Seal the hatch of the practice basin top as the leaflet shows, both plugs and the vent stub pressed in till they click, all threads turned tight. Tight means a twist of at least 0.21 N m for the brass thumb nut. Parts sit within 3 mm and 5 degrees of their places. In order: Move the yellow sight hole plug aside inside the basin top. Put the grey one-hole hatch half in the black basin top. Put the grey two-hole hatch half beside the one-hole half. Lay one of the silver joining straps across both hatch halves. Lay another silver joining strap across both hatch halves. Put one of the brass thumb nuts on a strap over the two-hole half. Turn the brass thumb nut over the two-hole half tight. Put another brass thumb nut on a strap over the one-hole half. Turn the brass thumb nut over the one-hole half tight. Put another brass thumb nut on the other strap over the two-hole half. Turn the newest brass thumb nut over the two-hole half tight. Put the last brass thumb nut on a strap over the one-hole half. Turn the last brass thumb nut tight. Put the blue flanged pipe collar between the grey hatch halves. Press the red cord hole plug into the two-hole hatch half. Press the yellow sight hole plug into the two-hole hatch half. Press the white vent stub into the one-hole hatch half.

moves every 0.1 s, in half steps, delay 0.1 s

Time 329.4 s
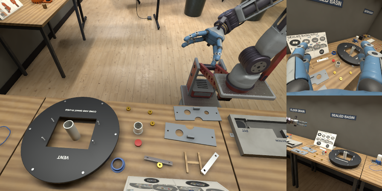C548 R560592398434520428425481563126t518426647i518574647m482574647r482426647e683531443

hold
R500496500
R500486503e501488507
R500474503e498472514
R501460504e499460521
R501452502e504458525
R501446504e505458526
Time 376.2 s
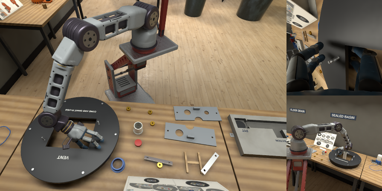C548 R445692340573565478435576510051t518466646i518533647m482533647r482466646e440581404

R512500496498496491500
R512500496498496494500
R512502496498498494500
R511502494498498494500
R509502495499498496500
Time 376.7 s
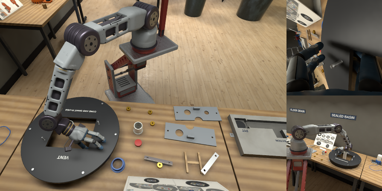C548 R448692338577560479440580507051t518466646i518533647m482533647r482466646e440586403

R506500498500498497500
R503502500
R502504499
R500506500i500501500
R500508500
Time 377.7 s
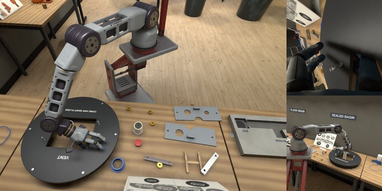C548 R448693338575563480437577508045t518466646i518528646m482533647r482466646e441585403

R495504509506498508500i500511501
R495504509506498508500t500499500i500513501m500502500r500499500
R494502512506496508500t500497500i500515500m500503500r500497500
R494500512506496508500i500516500m500503500
R494502512505496509500i500516500
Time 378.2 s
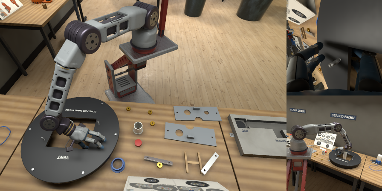C548 R447693341571569485431572509052t518464646i518533646m482535647r482464646e442581403

R493502513505496509500i500516501
R495502514505496509500t500496500i500519500m500504500r500496500
R495502514505496509500i500519500m500504500
R495502514506498511500i500520500
R494504515507500512500t500499500
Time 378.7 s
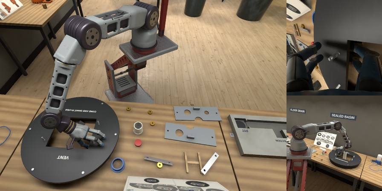C548 R445693344565575489425566509062t518460646i518539646m482539646r482461646e443576403

R497504515507500512500t500496500i500521500m500504500r500496500
R498504514506498511500i500521500
Ri500521500
hold
Ri500520499
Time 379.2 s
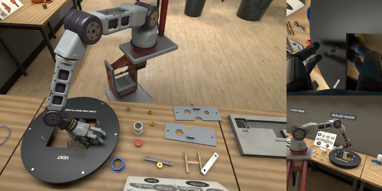C548 R444692346559580492420560510070t518457646i518543646m482543646r482457646e445572403

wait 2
R500504503i500521499
R500500503503500498500
R500498503503500495500
R499498498504502492500i500518499
R499500493506500488500
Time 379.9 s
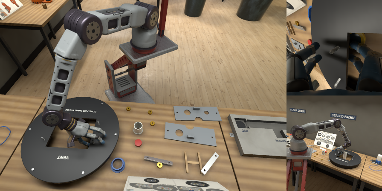C548 R444691346561579493422562511076t518456646i518548647m482543646r482457646e444572403

R500502487506496482500i500514499
R501504482507494479500i500511499
R502506480507496479500i500510499
R505508486505498486500i500509500
R505512496i500508500
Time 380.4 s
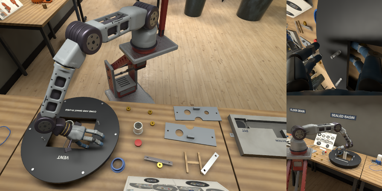C548 R444690342571570498430571512076t518456646i518548646m482543646r482457646e443584402

R506518501i500508500
R504520502i500508500
R504518502502500496500i500509500
R502514503
R500512510504500502500
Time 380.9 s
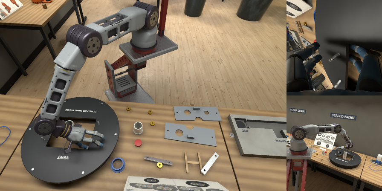C548 R444692342571570498431571512068t518456646i518540646m482543646r482457646e442586402

R498512514508502507500t500499500i500516500m500501500r500499500
R498508517510502510500t500497500i500521500m500503500r500497500
R498508517509502511500t500499500i500520500m500501500r500499500
R499506518507502512500t500497500i500525499m500504500r500496500
R498508520507504512500t500500501i500524499m500501500r500499500
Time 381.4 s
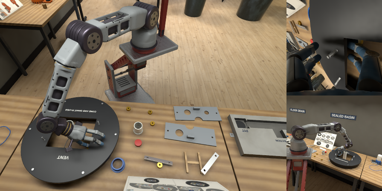C548 R444692345565576500425564516069t518455646i518540646m482545647r482455646e444579402

R498508520508504514500t500497500i500528498m500504500r500496500
R496508518507504515500t500499500i500527498m500501500r500499500
R496510518505502513500t500496500i500531497m500504500r500496500
R496510521504502515500t500499500i500529497m500501500r500499500
R498512520503502513500t500497500i500533495m500504500r500496500
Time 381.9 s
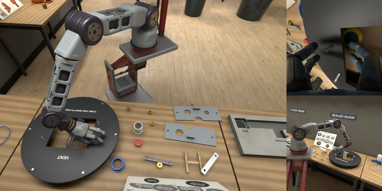C548 R442692349554584501417553519077t518451647i518544647m482549647r482451646e446570402

R498512520503502513500t500500499i500531496m500501500r500499500
R496514521504502512500t500497500i500533494m500504500r500496500
R497514522505502509500t500499500i500530495m500501500r500499500
R496516521505502509500t500496500i500533493m500504500r500496500
R498516517505500506500t500495500i500517496m500505500r500495500
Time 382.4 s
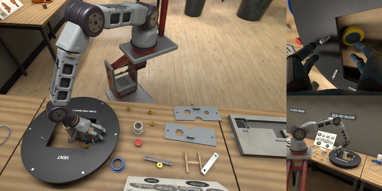C548 R441694354544590502412543521110t518448646i518574643m482551647r482449646e448564403

R496502511t500495500i500488503m500505500r500495500
R499502506501500502500t500497500i500480505
Ri500482504
Ri500490502
hold
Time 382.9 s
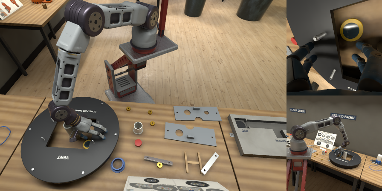C548 R441694355542591502411541522100t519443646i518559646m482556647r482444646e448563403

Rt500500501
R501496504500496503500
R502490509499492506500
R504482512496484508500
R504478515493474511500t500501500
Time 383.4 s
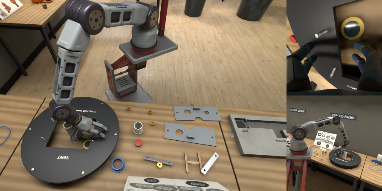C548 R441692357539592504409538516098t519443647i518557647m482556647r482444646e449560403

R502476516490460513500
R500476516487448513500
R498474514484436512500t500497500i500503500m500503500r500497500
R494474512483426514500
R491476507483420514500m500504500r500496500
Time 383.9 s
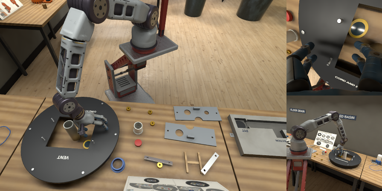C548 R440686360526596507409526467101t519441647i518559647m482558647r482442647e455550405

R485480507485418514500t500496500i500504500m500505500r500495500
R482484504487418513500t500498500i500502500m500503500r500497500
R479488499490420513500t500495500i500505500m500505500r500495500
R476494496491426515500t500499500i500502500m500501500r500499500
R475502491493434513500t500496500i500505500m500504500r500496500
